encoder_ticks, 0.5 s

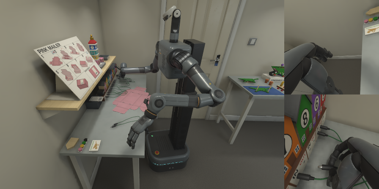R joints -1 30 5 86 -1 -78 116, 485 -570 33, 41 5 -91, -33 -92 -20, 0, tips 15 34 107, 25 53 109, 6 45 63, -14 42 57. L joints -36 49 23 127 35 -65 37, 386 524 175, 0 0 -100, -88 -47 0, 96, tips 17 13 122, 29 -106 123, 6 -107 125, -18 -107 121. Torso joints 736. Base. Camera 446 1035 743, -13 -85 -51, -99 15 0
2038,2386,2109,3028,2039,1163,3366,0,15,34,107,25,53,109,6,45,63,-14,42,57,1642,2608,2306,3495,2443,1308,2467,96,17,13,122,29,-106,123,6,-107,125,-18,-107,121,736,0,0,2048

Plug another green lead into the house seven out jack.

2056,2387,2102,2998,2035,1176,3370,0,18,39,105,23,47,106,6,45,63,-14,43,56,1642,2609,2306,3494,2443,1308,2467,96,17,13,122,29,-106,123,6,-107,125,-18,-107,121,736,0,0,2048
